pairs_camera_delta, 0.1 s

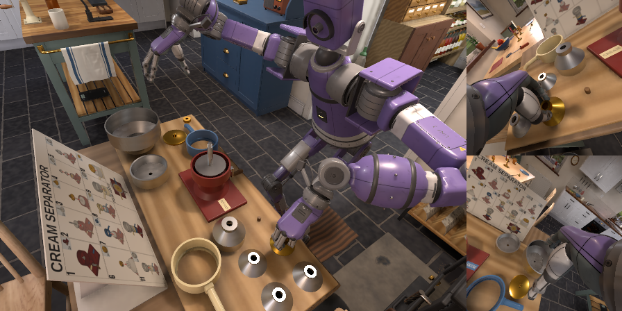R -200 -252 790, -5 73 68, -88 29 -37, 96, tips 15 -12 123, 21 106 124, 4 106 125, -13 107 122. L 138 221 677, -4 73 69, 74 -44 51, 20, tips 15 -29 124, 23 -64 125, 6 -65 125, -10 -41 58. Base. Camera 667, 4 -73 -69

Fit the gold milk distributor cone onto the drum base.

R: position x=+0 y=+0 z=+0 thumb thumb_x=+0 thumb_y=+0 thumb_z=+0 index index_x=+0 index_y=+0 index_z=+0 middle middle_x=+0 middle_y=+0 middle_z=+0 ring ring_x=+0 ring_y=+0 ring_z=+0 | L: position x=-5 y=-24 z=-17 rotation rx=+0.0 ry=+0.7 rz=+0.7 grip=-15 thumb thumb_x=+1 thumb_y=-12 thumb_z=-3 index index_x=-1 index_y=+5 index_z=-2 middle middle_x=+0 middle_y=+6 middle_z=-2 ring ring_x=+0 ring_y=-1 ring_z=-2 | base forward=+0 left=+0 turn_left=+0.0
